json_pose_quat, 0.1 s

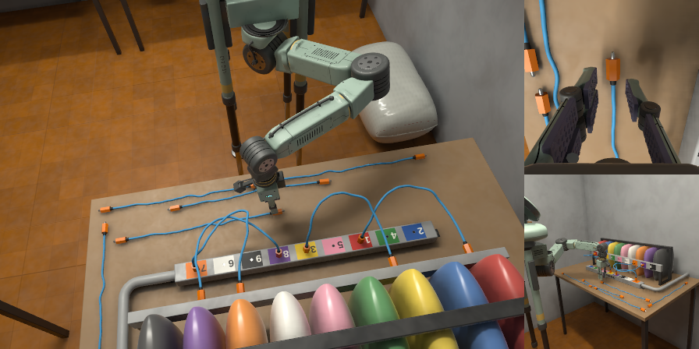R 662 -60 65, 0 10 -99, 100 -1 0, 30. Base. Camera 1200 -120 1078, -53 4 -85, 16 99 -5
{"arm": {"position": [0.662, -0.060, 0.065], "rotation": [0.037, -0.709, -0.703, -0.037], "gripper": 0.030}, "base": [0.000, 0.000, 0.000]}

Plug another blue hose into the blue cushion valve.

{"arm": {"position": [0.663, -0.060, 0.050], "rotation": [0.034, -0.703, -0.709, -0.040]}}
